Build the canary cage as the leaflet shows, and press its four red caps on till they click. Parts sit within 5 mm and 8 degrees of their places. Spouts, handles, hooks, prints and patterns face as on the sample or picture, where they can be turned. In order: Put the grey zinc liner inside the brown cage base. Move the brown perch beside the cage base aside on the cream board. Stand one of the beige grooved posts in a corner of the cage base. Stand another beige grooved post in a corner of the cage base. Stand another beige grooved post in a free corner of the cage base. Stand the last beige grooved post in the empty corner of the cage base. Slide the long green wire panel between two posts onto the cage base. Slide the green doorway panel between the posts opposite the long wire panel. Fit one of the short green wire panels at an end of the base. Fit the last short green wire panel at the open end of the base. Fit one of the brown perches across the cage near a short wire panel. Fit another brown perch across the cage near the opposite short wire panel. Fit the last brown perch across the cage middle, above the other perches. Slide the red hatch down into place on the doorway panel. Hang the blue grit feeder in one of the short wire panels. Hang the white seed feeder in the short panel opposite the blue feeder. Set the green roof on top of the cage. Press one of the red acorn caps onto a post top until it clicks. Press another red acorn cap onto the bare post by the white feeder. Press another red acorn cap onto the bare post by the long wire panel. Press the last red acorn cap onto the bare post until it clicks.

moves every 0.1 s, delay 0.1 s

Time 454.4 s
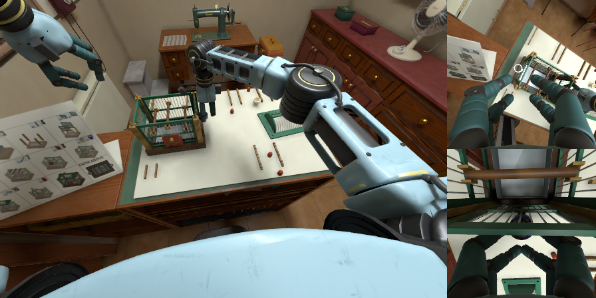C557 R486609362498600496483504599033t519476631i519525631m481506626r481493625e545550314 L418553337494593536579482558027t519521631i519478631m481479631r481521631e388549268 E490557

R501500499t500512497i500480494m500497499r500503499
R501498498t500504499i500493498m500499499r500501499
R501493498t500499500i500501500m500501500r500499500
R501486498t500497500i500503500m500503500r500497500
R501474499t500495500i500505500m500505501r500495501
R502465499t500488500i500512500m500521504r500480504
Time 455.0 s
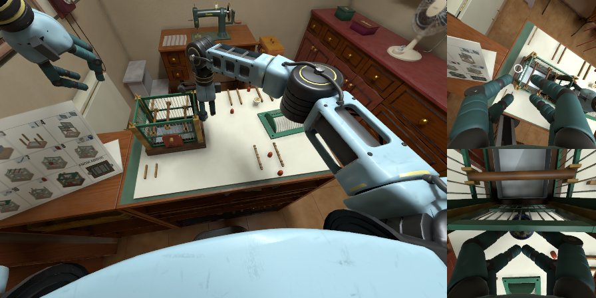C557 R486607362498600495483504599038t519473631i519527631m481508626r481491626e545549314 L418553337494593536579482558027t519521631i519478631m481479631r481521631e388549268 E490557

R502470498t500490500i500509500m500523504r500478504
Rt500496500i500505500m500521504r500480504
Rr500488502
R501497499i500499500m500507501r500493501
hold
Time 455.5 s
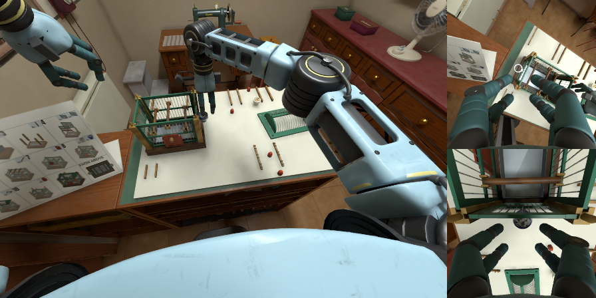C557 R486598362498600496483504599055t519465631i519536631m481532631r481468631e545545314 L418553338494593536579482558027t519521631i519478631m481479631r481521631e388549268 E490557

hold
hold
R505485497
R509469495
R517450490
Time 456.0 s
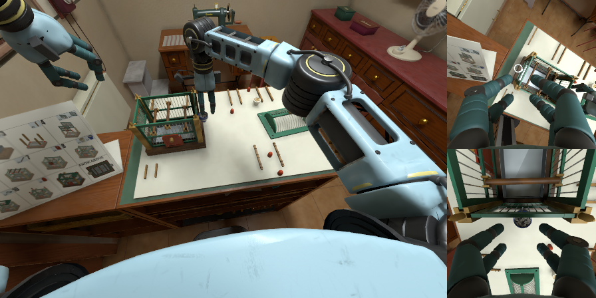C557 R486596362498600496483504599054t519465631i519535631m481534631r481466631e545544314 L418553337494593536579482558027t519521631i519478631m481479631r481521631e388549268 E490557

R525438485
R531433482
R533435480e533468495
R531443482
R526454484
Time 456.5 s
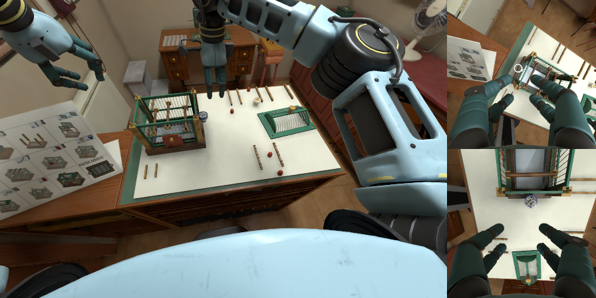C557 R496573357498600496483503599054t519465631i519535631m481534631r481466631e556534314 L418553337494593536579482558027t519521631i519478631m481479631r481521631e388549268 E490557

R518470489
hold
hold
hold
hold
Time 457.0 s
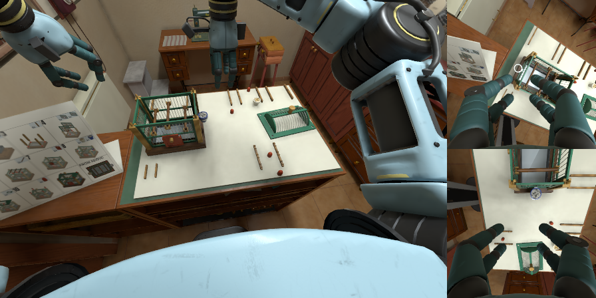C557 R501563353498600496483504599054t519465631i519535631m481534631r481466631e562528312 L418553338494593536579482558027t519521631i519478631m481479631r481521631e388549268 E490557

hold
E491500
E468500
E435500
E404500
E385500
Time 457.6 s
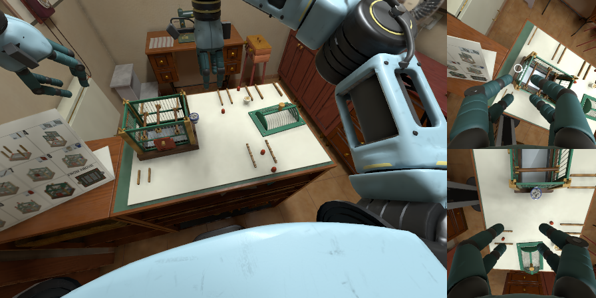C557 R488563353499600495472504596054t519465631i519535631m481534631r481466631e553528318 L407553328490593535572482567027t519521631i519478631m481479631r481521631e384549255 E484557

E385500
E402500
E435500
hold
hold
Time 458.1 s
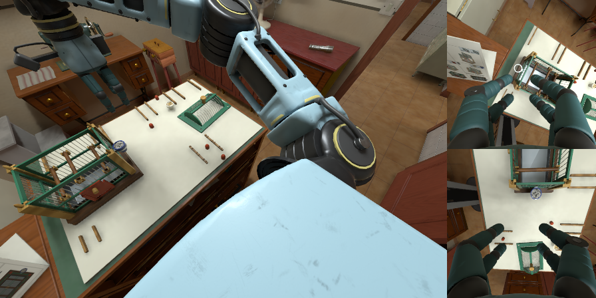C557 R427563328501600495426504568054t519465631i519535631m481534631r481466631e501528333 L372553265473593525527482595027t519521631i519478631m481479631r481521631e390549191 E452557

hold
hold
hold
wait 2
B500500505
B499500514
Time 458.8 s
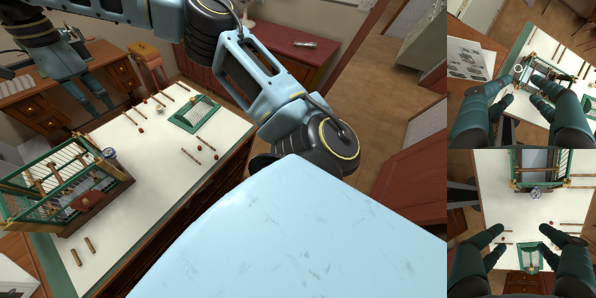C557 R423563324502600495423504564054t519465631i519535631m481534631r481466631e496528332 L370553259472593524522482596027t519521631i519478631m481479631r481521631e392549186 E450557

B499500526
B499501538
B498501549
B497501558
B497501566
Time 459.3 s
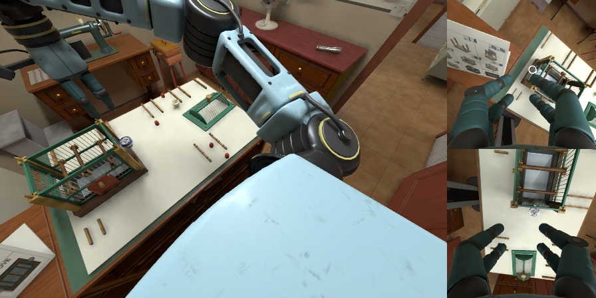C557 R423563324502600495423504564054t519465631i519535631m481534631r481466631e499528333 L371553258472593524522482596027t519521631i519478631m481479631r481521631e391549188 E450557

B497502572
B497502575
B497501577
B497501578
B497501576
